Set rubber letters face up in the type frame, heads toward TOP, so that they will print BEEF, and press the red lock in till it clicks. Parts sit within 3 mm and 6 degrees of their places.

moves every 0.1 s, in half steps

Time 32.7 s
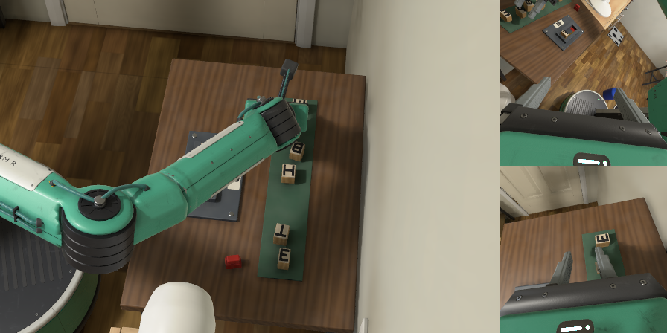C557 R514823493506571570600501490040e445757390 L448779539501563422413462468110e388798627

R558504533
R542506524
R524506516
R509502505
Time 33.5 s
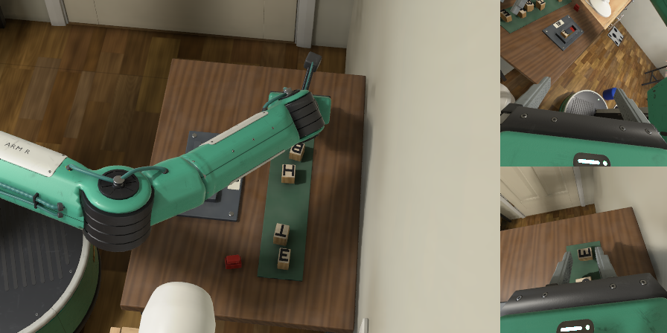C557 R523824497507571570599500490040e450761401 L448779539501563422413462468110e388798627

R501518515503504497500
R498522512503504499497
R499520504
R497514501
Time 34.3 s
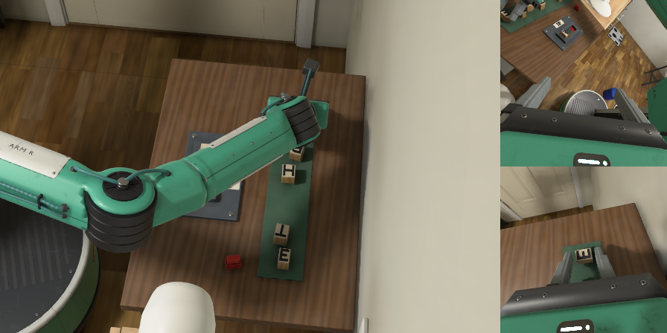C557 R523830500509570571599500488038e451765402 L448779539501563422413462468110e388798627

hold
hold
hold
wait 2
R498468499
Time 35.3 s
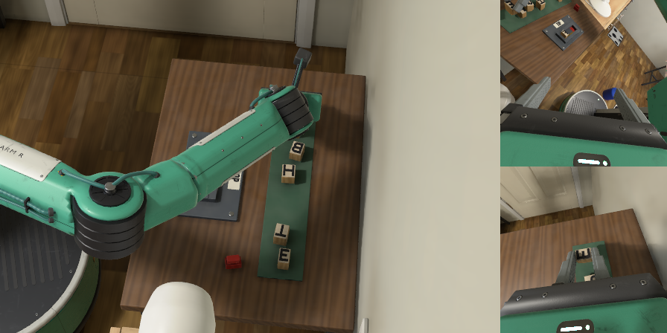C557 R518820495509571570599499487027e447758394 L448779539501563422413462468110e388798627

R419492442500498500500e456484425
R415498438e452490424 Le503500499
R415500438e448494429
R416498438499496502500e445498432
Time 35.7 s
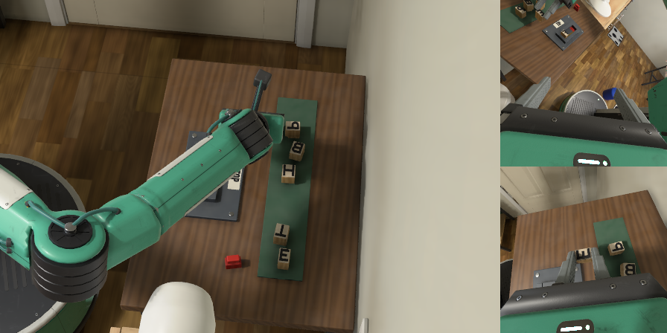C557 R500819482509571570599499488027e436754376 L448779539501563422413462468110e387798628

R416500438e438500432
R419504442e438502438
R427508449e443504448
R444516462
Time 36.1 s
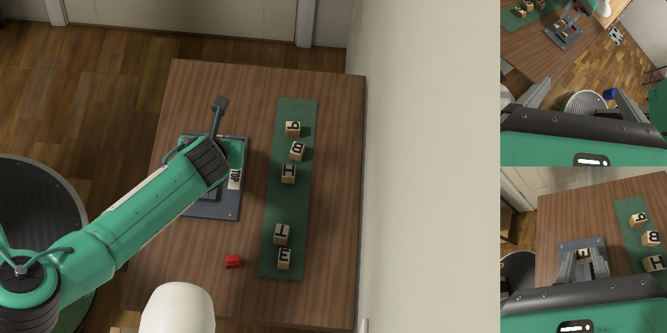C557 R483820469508571570599499489027e422754362 L448779539501563422413462468110e387798628

R461520472
R480514486
hold
hold
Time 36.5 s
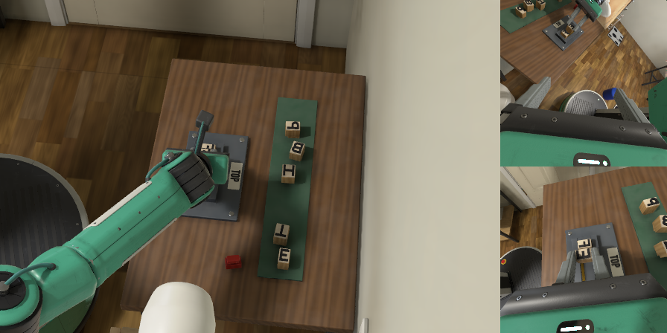C557 R478823465507571570599500490027e417755358 L448779539501563422413462468110e387798628

hold
hold
R497510507
R499522513
R503518510
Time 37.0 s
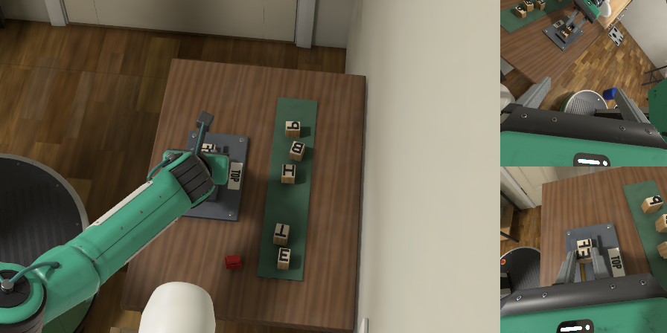C557 R478826466508571570599500490027e419756359 L448779539501563422413462468110e387798627

R503510503
R501508503
R499508504
R499504504
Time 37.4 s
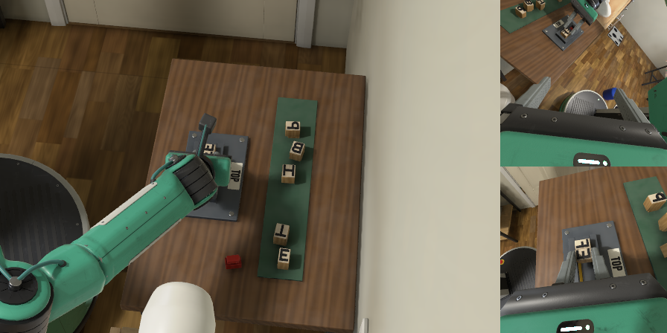C557 R478829467507571570599500490027e420757360 L448779539501563422413462468110e387798628

R498502506
hold
R497502503
hold
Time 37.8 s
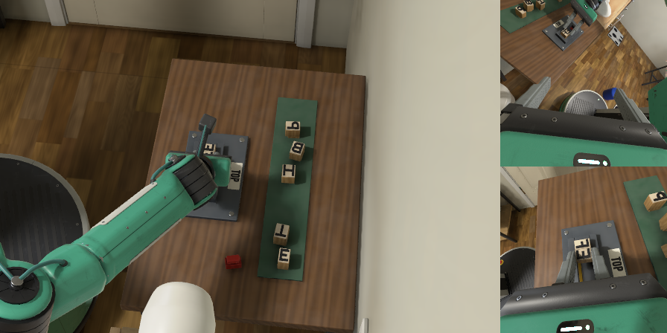C557 R478829467508571570599500489027e420757361 L448779539501563422413462468110e387798627

hold
hold
R497500503500500500514
R497500503500500500510
hold
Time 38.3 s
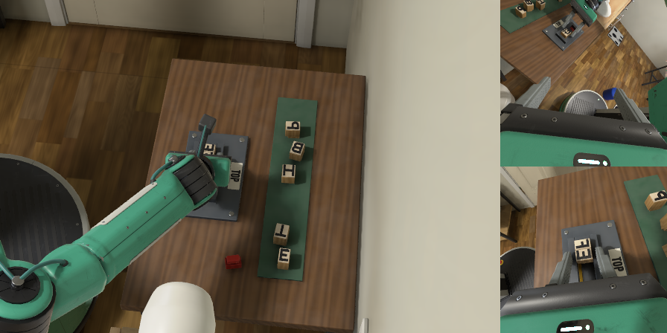C557 R478830468508571570599500489040e421757361 L448779539501563422413462468110e387798628

hold
R498486499
R498468499
R502462494500506500503
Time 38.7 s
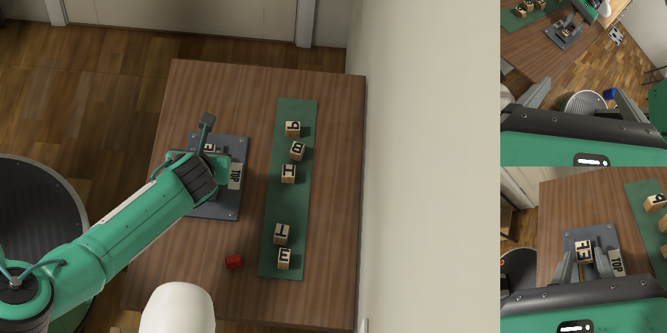C557 R478827468507571570599500489037e420756360 L448779539501563422413462468110e387798628

R511468483501516498500
R518482470500526500500
R522490464500534500500
R524496460500538500500e479486488
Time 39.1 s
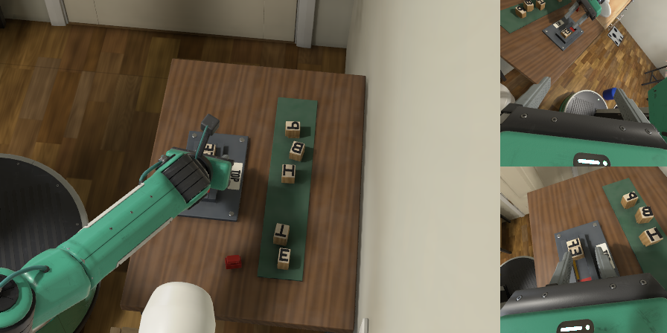C557 R482822461521571567596500471040e415754356 L448779539501563422413462468110e387798628

R524498460500538500500
R526498459500538500500
R524498458500538500500
R524498458498538499500
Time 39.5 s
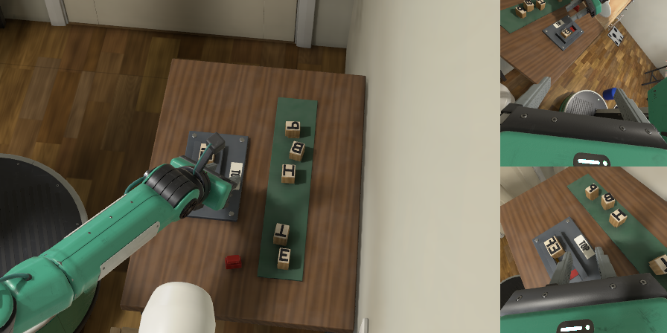C557 R488822452539571559583500444040e409753353 L448779539501563422413462468110e388798628

R526498461497538501500
R526498461499538502500
R526498459500538500500
R524498458500538500500
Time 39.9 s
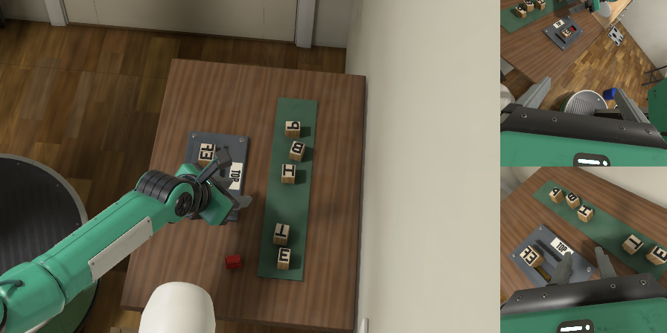C557 R495823443554572544564500423040e407754352 L448779539501563422413462468110e388798627

R524496460500538500500
R524498460500540500500
R526496459500540500500
R526498459499538502500e514496508
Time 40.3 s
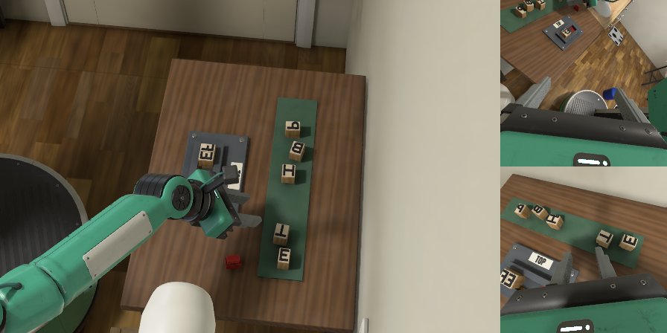C557 R501822433564572527538500408040e407755352 L448779539501563422413462468110e388798627

R526498459499538502500e519490512
R526496461498538499500
R526496461498538499500
R524500460500536500500
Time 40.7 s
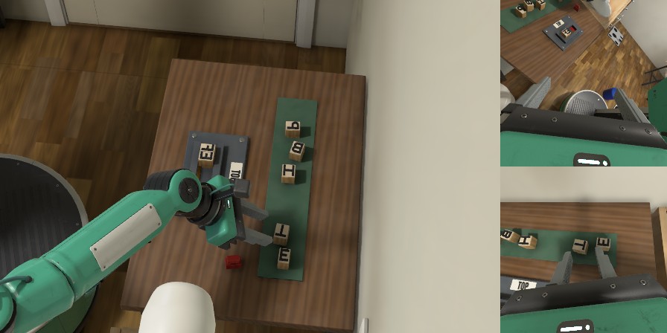C557 R507822424569572507510500400040e410754354 L448779539501563422413462468110e388798628

R522500464500534500500
R518502470500530500500
R512508479500522500500
R507508488498512499500
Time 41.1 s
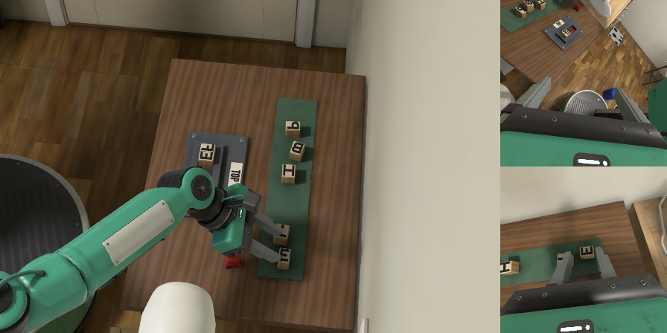C557 R512824417569572492488500401040e414754356 L448779539501563422413462468110e388798627

hold
R498498499500502500500
hold
hold
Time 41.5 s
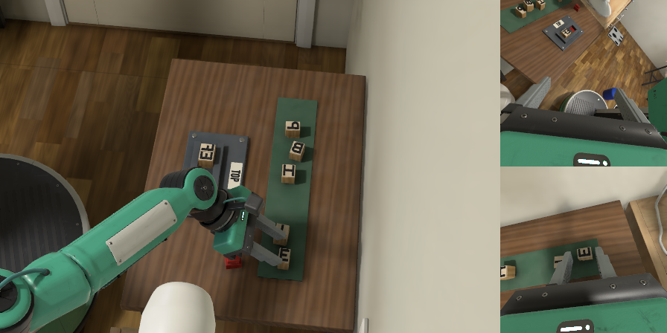C557 R512825416568572490485500401040e415755357 L448779539501563422413462468110e388798628

hold
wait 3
R506506500499500502494
R513516499
R511522500
